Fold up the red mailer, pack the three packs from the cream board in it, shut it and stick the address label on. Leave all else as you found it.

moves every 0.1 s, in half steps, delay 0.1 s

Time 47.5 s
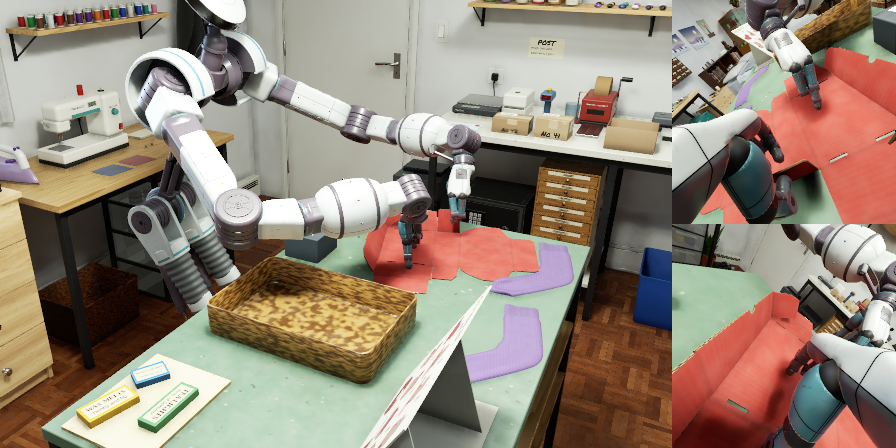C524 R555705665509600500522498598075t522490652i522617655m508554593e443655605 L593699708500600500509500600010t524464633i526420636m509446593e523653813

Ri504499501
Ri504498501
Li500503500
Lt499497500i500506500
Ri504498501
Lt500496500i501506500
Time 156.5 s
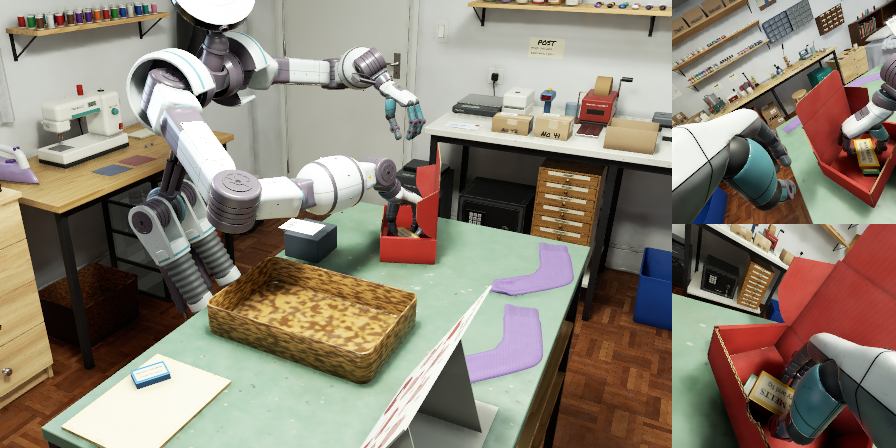C524 R553699685503600502588497548047t521522653i530589655m506589654e442639596 L555642745510598484417517553020t521462653i530422654m506421654e501621877

hold
R500502500t501514498i500491498m500494498
Rt500506499i500496499m500497499
R498504499t500499500i500501500m500501500
R498506499499500502500
Ri500501500m500501500
Rt500499500i500501500m500501500
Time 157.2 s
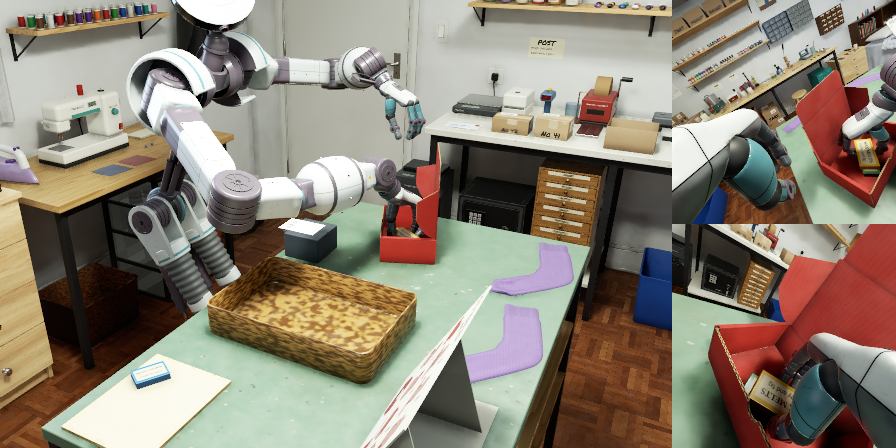C524 R553700685502600501588498548050t521520653i530591655m506591654e442639596 L555642745510598484417517553020t521462653i530422654m506421654e501621877

Rt500498500i500502500m500502500
Rt500494500i500507500m500507500
Rt500492500i500510500m500511500
Rt500490500i500512500m500512500
Rt500490500i500511500m500511500
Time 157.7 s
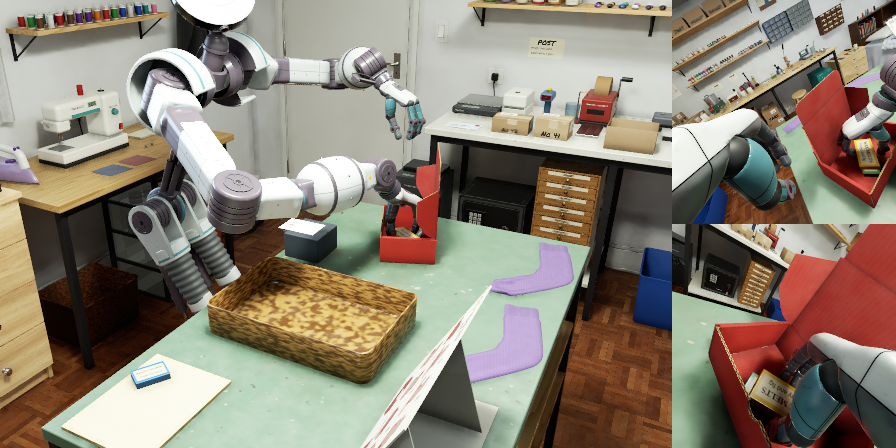C524 R552700685502600501588498548063t521515653i530598655m506598655e442639596 L555642745510598484417517553020t521462653i530422654m506421654e501621877

Rt500492500i500508500m500508500
Rt500497500
Ri500502500
hold
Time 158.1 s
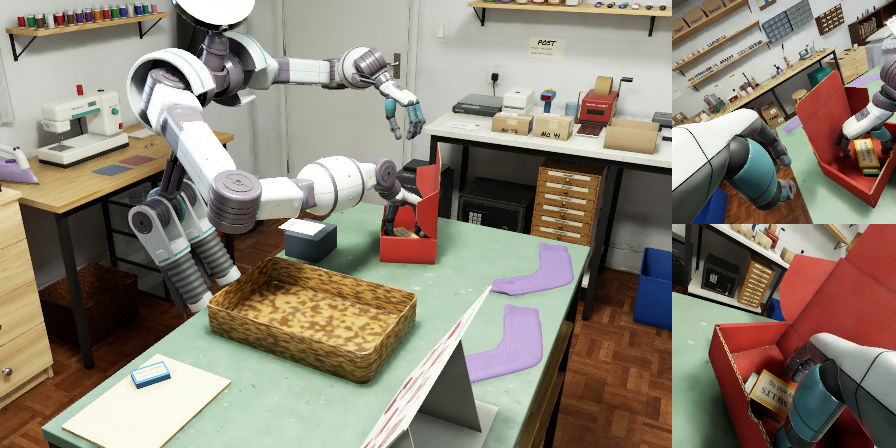C524 R552700685502600501588498548084t521505653i530610655m506610655e442639596 L555642745510598484417517553020t521462653i530422654m506421654e501621877

hold
R500496500501500498500
R498476499507498488500
R496452495514494474500
R493432492515494472500
R491420491514498478500
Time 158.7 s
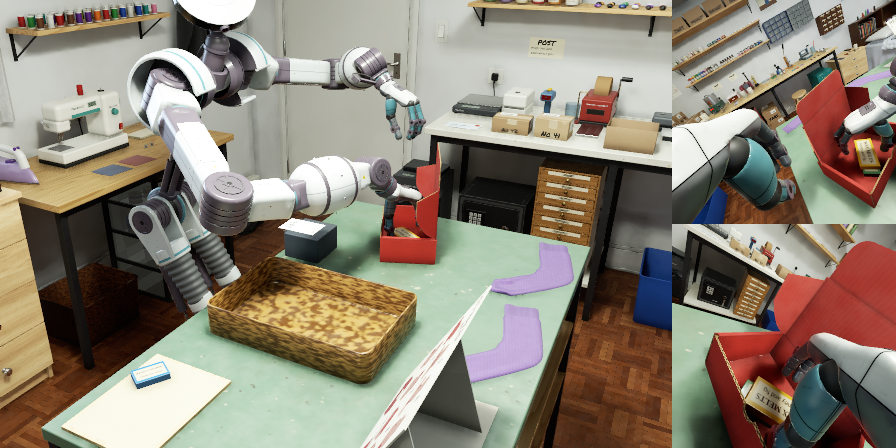C524 R553693685513599508585485550084t521506653i530610655m506610655e437639594 L555642745510598483417517553020t521462653i530422654m506421654e501621877

R480420487509502487500e458474472
R463430480506506494500e455468470
R441442463498510504500e446462466
R422458443495514513500e438458463
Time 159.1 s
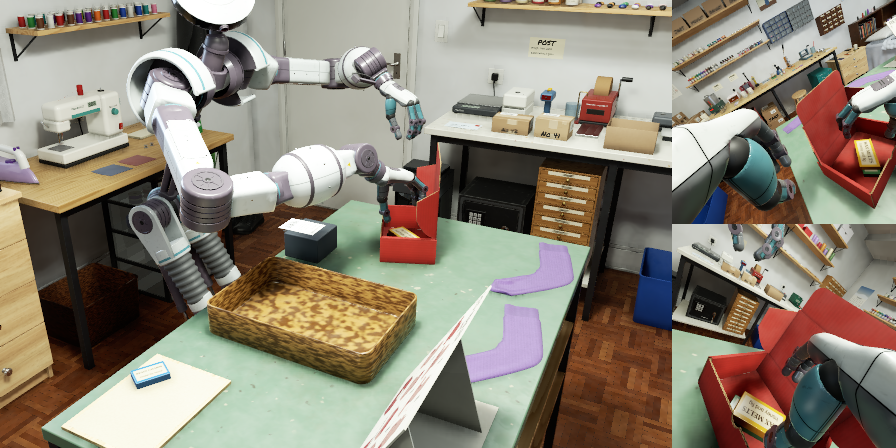C524 R547678681522597512585475546084t521506653i530610655m506610655e428635588 L555642745510598483417517553020t521462653i530422654m506421654e500621877

R427472414493514517500e427452462
R442486390493514517500e421452465
R450496376494514515500
R450498374496514516500
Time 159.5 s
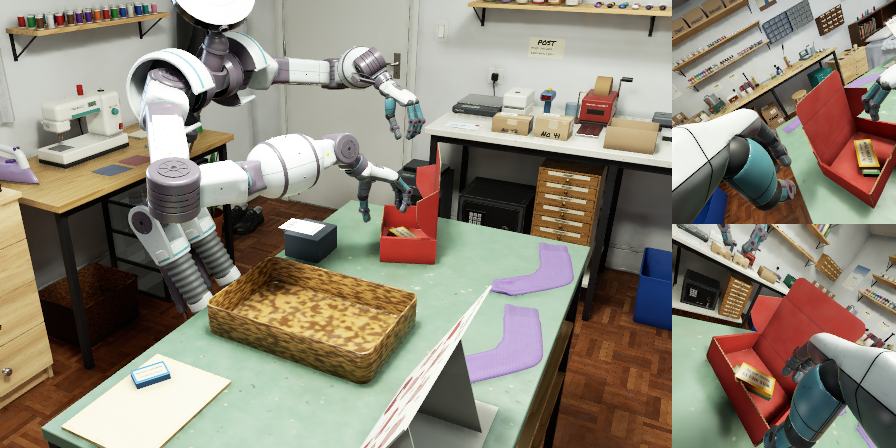C524 R533673662513599506591486538084t521506653i530610655m506610655e413626580 L555642745510598483417518553020t521462653i530422654m506421654e501621877

R442498377497520514500
R432496383497526510500
R420494388498532508500e393454487
R415492394498534508500e390450492
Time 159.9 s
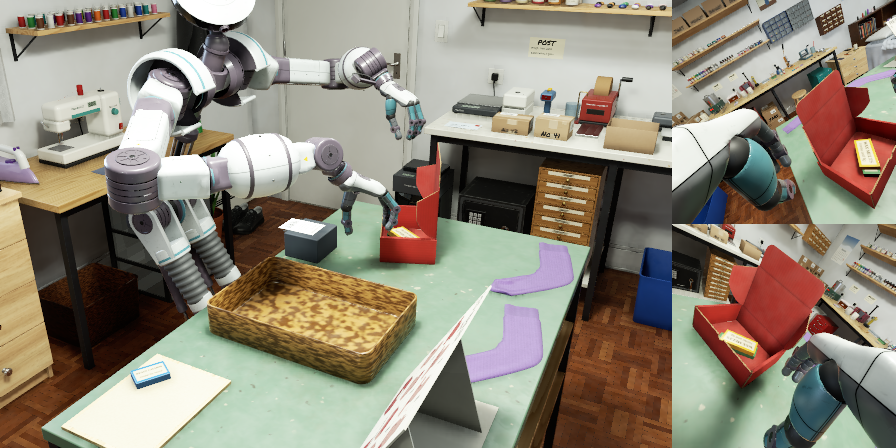C524 R520672637506600502597494523084t521506653i530610655m506610655e393618575 L555642745510598483417517553020t521462653i530422654m506421654e501621877

R414492395498536508500
R411494396499538506500
R411498396499538506500
R408496397499536506500
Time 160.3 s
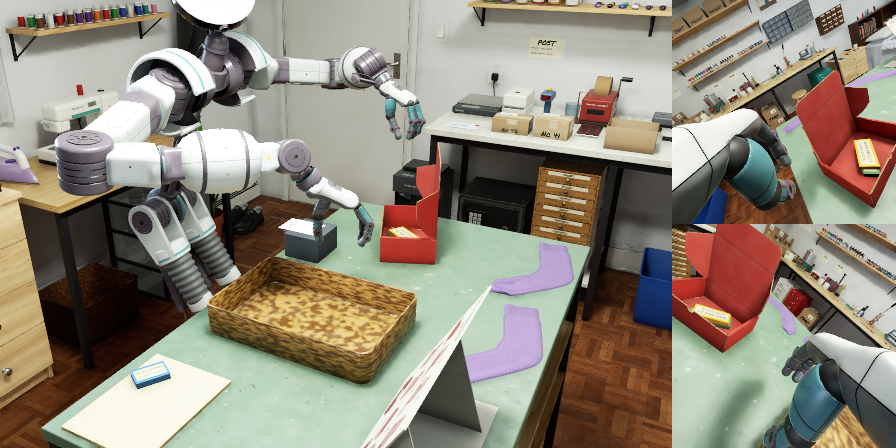C524 R502671614502600501600498497084t521506653i530610655m506610655e370608575 L555642745510598483417517553020t521462653i530422654m506421654e500621877

R406498400500534504500
R404500401499532502500
R402502405499532502500
R400502404499532502500e408452538
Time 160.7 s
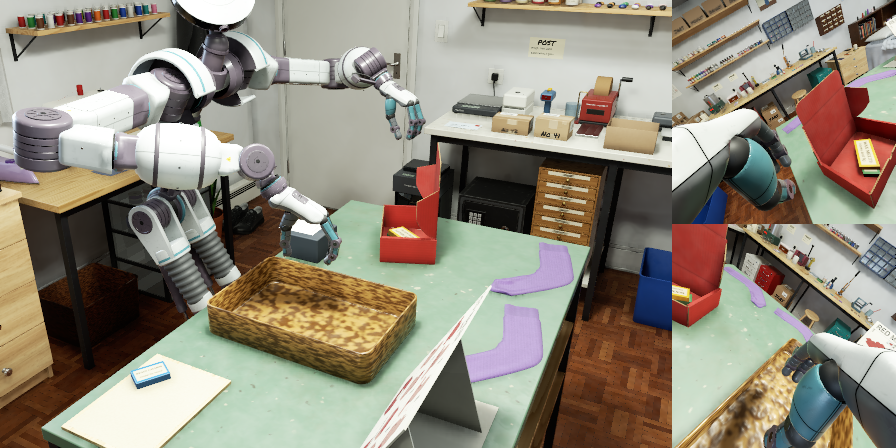C524 R482671593500600501596500473084t521506653i530610655m506610655e347597579 L555642745510598483417517553020t521462653i530422654m506421654e501621877

R402502405499532502500e412458540
R403502403500532500500e419460542
R401502402499532502500e431458542
R400506404499532502500e438462541
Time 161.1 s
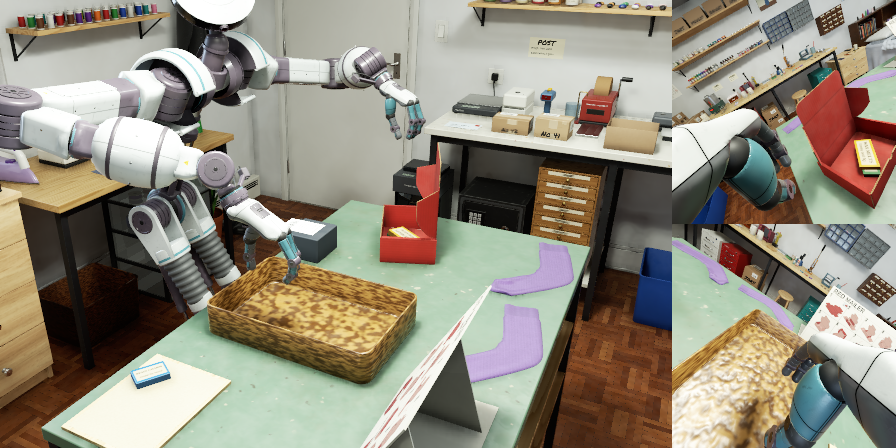C524 R462671573500600501587500451084t521506653i530610655m506610655e329587587 L555642745510598483417517553020t521462653i530422654m506421654e500621877

R401506406497530501500e444466540
R400512408497530501500e449470538
R398520412498528499500e457474536
R396528415498526499500e461480533
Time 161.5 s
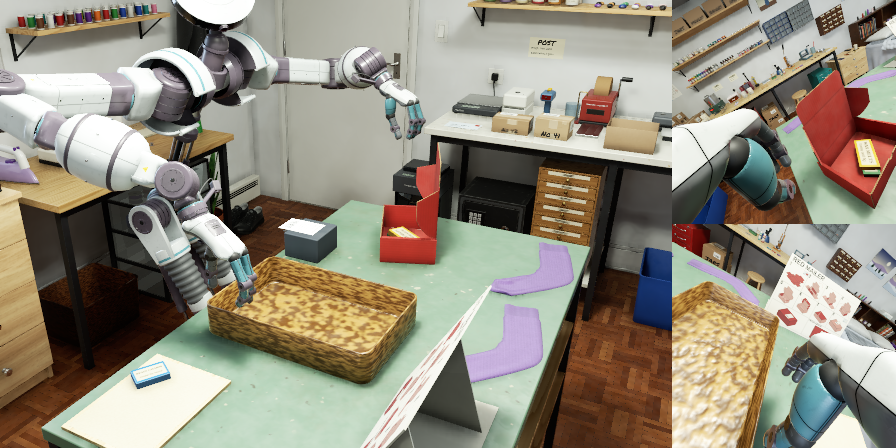C524 R441673553500600500574500433084t521506653i530610655m506610655e317580596 L555642745510598483417517553020t521462653i530422654m506421654e501620877

R396528415497524501500e465484531
R395530417497524501500e472488526
R404538426498524499500e480494519
R417544436498520499500e485502510
